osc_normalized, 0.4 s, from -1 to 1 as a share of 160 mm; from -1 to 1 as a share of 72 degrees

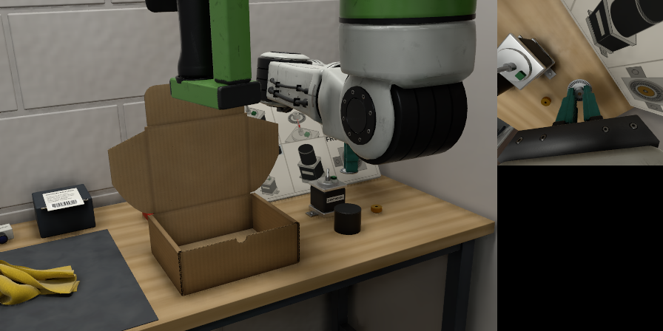R 805 -446 83, 1 -1 -100, 79 -61 1, 16. Base. Camera -33 481 489, 77 -56 -31, -60 -80 -4

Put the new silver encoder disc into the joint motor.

[-0.189, 0.345, 0.324, 0.000, 0.002, 0.017, 0.81, 0.000, 0.000, 0.000]
